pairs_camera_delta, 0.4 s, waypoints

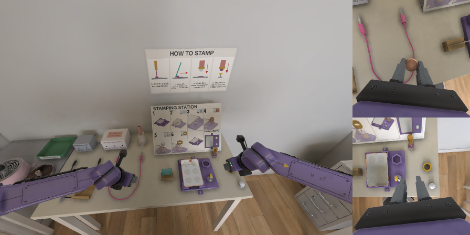R 246 223 600, -9 47 88, 98 -13 17, 27. L -214 288 624, 14 46 87, 94 21 -26, 30. Base. Camera 1465, 0 -78 -62

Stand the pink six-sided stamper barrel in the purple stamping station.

R: position x=+0 y=+0 z=+0 | L: position x=+154 y=+9 z=-61 rotation rx=+0.1 ry=+9.9 rz=+7.8 grip=-2
